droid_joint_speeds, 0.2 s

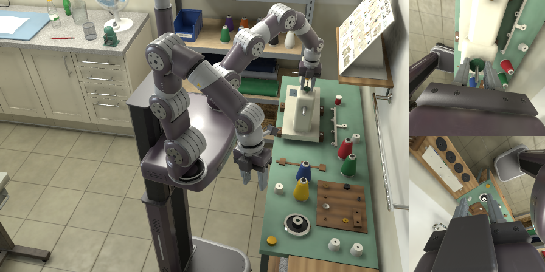R joints 14 -16 7 130 0 51 92, 300 -249 532, 13 -4 -99, -95 27 -14, 44. L joints 55 48 11 81 0 41 -137, 332 580 303, 0 0 -100, 99 14 0, 33. Torso joints 926. Base. Camera 469 -1015 1418, -28 69 -67, 94 35 -4

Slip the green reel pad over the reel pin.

[0.00, 0.00, 0.00, 0.00, 0.00, 0.00, 0.00, 0.54, 0.00, 0.04, 0.01, -0.02, 0.00, -0.03, 0.00, 0.70, 0.000, 0.000, 0.000, 0.00]
